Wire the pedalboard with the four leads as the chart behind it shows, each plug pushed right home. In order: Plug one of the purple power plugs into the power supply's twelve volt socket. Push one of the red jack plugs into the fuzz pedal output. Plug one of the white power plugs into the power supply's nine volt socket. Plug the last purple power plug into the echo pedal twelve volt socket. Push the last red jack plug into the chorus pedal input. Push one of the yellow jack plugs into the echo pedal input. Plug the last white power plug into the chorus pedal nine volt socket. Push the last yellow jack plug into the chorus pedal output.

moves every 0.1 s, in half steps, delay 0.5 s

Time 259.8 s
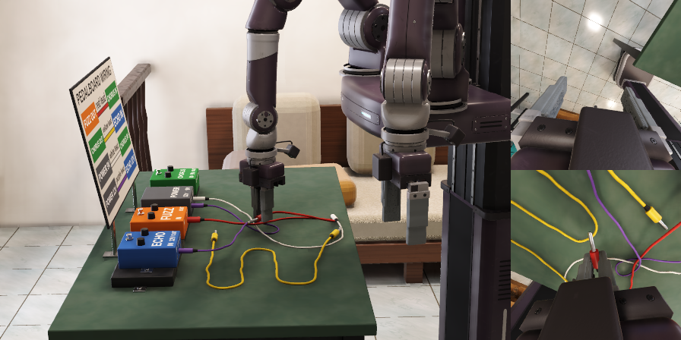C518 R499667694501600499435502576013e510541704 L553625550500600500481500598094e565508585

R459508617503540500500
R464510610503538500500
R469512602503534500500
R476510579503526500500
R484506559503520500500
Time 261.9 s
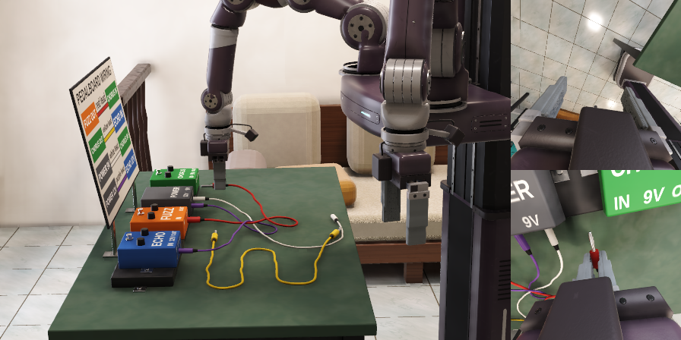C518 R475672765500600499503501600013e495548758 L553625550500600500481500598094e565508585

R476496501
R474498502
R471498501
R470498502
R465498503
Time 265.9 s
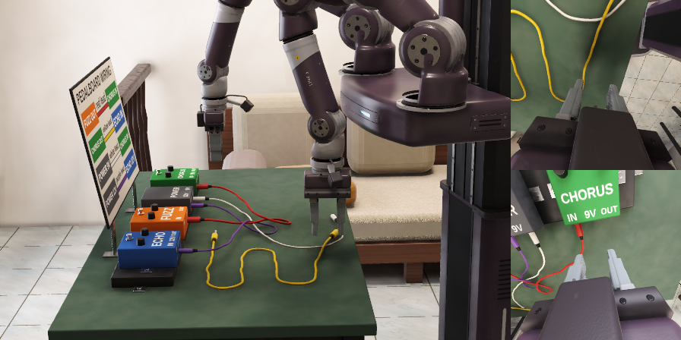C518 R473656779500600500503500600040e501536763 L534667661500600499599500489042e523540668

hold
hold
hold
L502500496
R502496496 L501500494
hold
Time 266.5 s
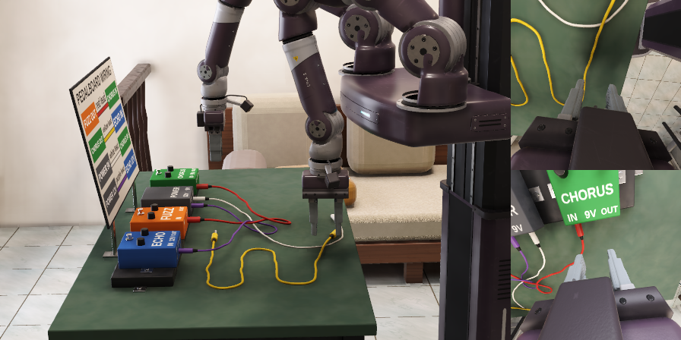C518 R473657779500600500503500600040e501536763 L534667661500600500599500489039e523540667

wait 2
B499498498
B494491486
B486479468
R506500505 B479468453
B475462444
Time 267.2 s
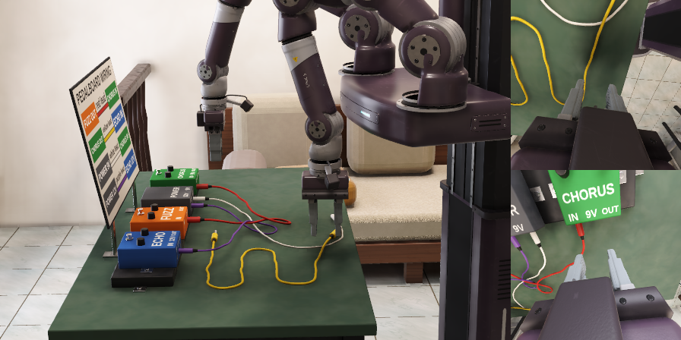C518 R473656778500600500503500600040e501536762 L534667661500600500599500489039e522541667

L506498508 B476462445
B480468454
B487481471
L495500486503500500500
hold
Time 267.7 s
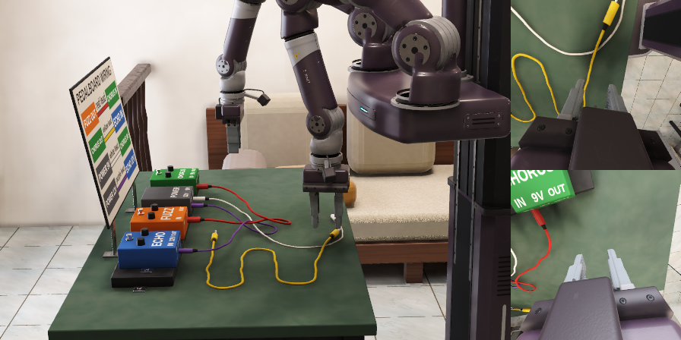C518 R492656805500600500515500599040e518536786 L537667681500600500597500476039e527540689

hold
L500500503
hold
hold
hold
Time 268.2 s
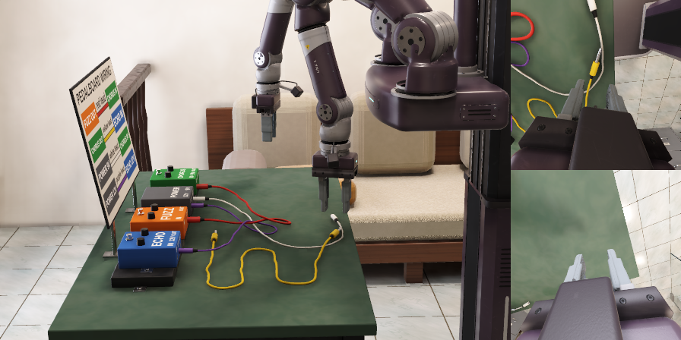C518 R508656823500600500524500597040e532536802 L542667695500600500594500467039e531541703

hold
hold
hold
L500526510500512500483
L500554517500522500500
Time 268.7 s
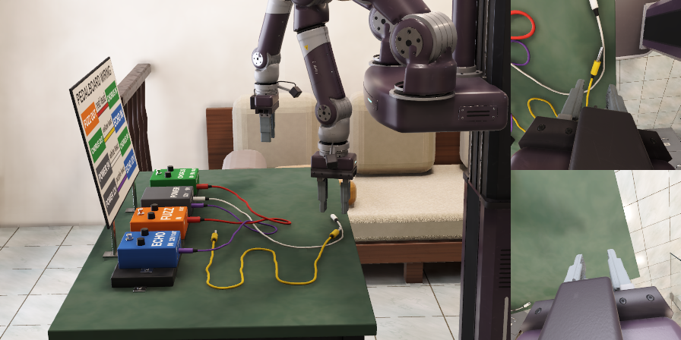C518 R508657824500600500524500597040e532536802 L542667696500600500594500467039e532541704

L501560514500518500500
L500550507
L501534502501504502500
L500518500
L494508502
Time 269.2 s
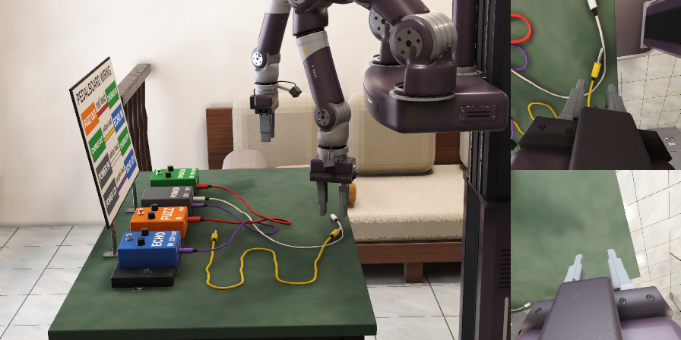C518 R508656824500600500524500597040e532536802 L541673697500600500591500459022e531547706

L490504503
L494504502
L500504500
L502504499
L502504499
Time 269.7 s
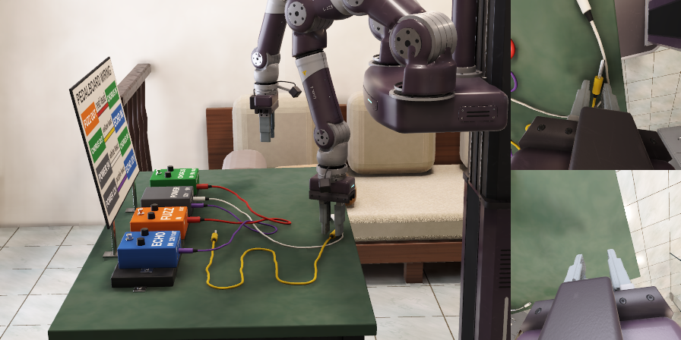C518 R508656823500600500524500597040e532536802 L540682699500600500589500455022e531555708

L502504499
hold
L500502497
L500500497500500500478
hold
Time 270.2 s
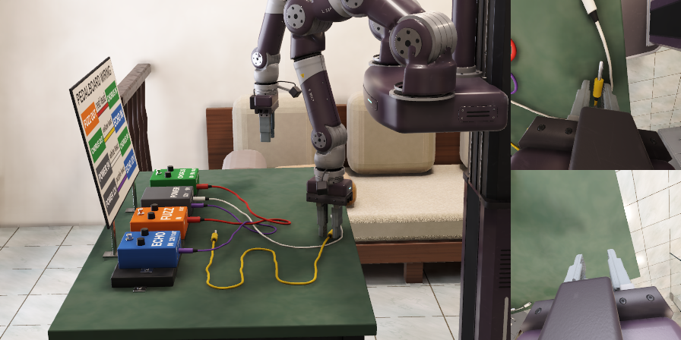C518 R508656824500600500524500597040e532536802 L539683699500600500589500455022e530557708

hold
hold
hold
hold
hold
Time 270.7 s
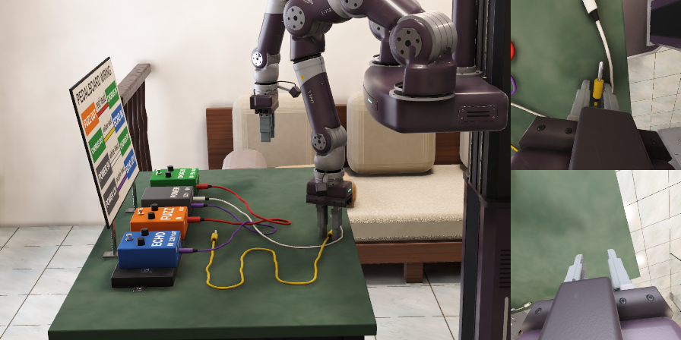C518 R508656824500600500524500597040e532536802 L539684699500600500589500455022e530557708

hold
R512500469500510500500 L502468499500498500500
R524504438500520500500 L496440495500492500500
R535508410500528500500 L474434485500470500500
R542510392500534500500 L447444475500448500500
R544512384500538500500 L430462469500434500500
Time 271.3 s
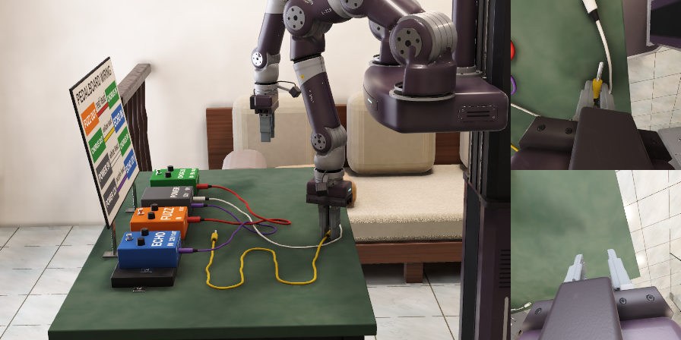C518 R508656824500600500524500597040e532536802 L539684699500600500590500455012e530557708

R544512381500538500500 L426476467499426498500
R545512382500538500500 L425484468500424500500
R547512381500538500500e467510428 L425486468498424501500e484492467
R544512381498538501500 L424488467498426501500e472492451
R544512381496538501500 L421490466500426500500e472498449
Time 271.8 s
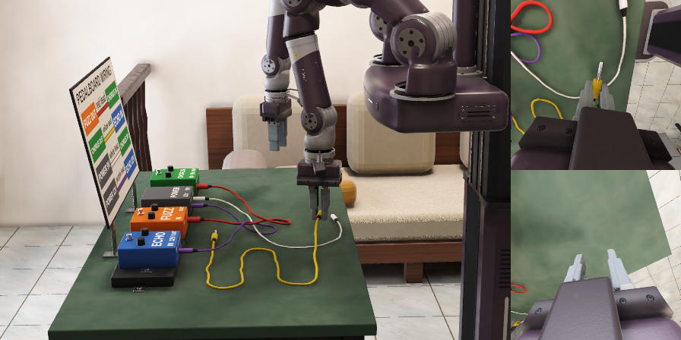C518 R517659800500600500550500587040e528533792 L530670695500600500599500488012e525542697

R544514381496538501500 L418494463501426502500
R546514380497538500500 L417498462498424501500
R546512380498538501500 L413500460498426501500
R545512382497538502500 L409504460498428501500
R545512385496536501500 L410506462500430503500
